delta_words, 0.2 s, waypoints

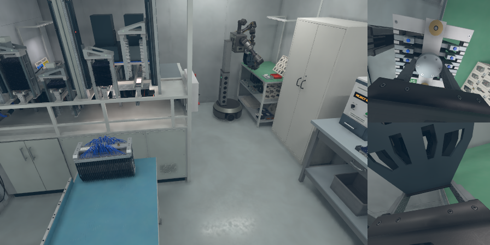R 1179 1159 3891, -12 20 97, 99 1 12, 97. L 1171 880 3977, -2 100 -1, 99 2 13, 62. Base. Camera 1252, 0 51 86, 100 1 0

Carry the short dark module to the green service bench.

R left 4 up 1 near 1 tipaway 0 close 10 L left 5 up 10 near 2 tipaway 0 close 10 B532500501
